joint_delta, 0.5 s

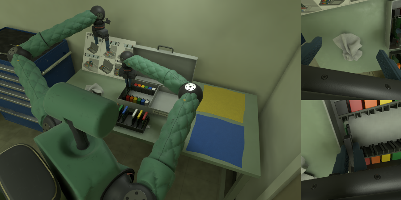R joints 99 -14 -94 76 -80 85 -114, 628 430 945, 0 0 -100, 41 -91 0, 11. L joints 158 80 -136 102 104 -108 20, 605 650 1160, 0 0 -100, 0 -100 0, 110. Torso joints 563. Base. Camera -92 -423 1835, 55 49 -68, 69 -72 3

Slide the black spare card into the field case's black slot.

R493499492501494495502489 L499499500499500501499500
